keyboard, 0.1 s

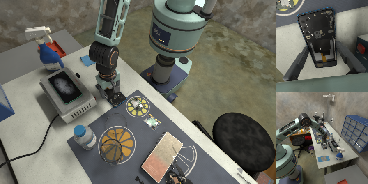R -90 570 363, 0 100 0, -74 0 -67, 72. Camera 579, 6 84 54, 100 -7 0

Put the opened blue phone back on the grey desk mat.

> d3 r8 s1 x8
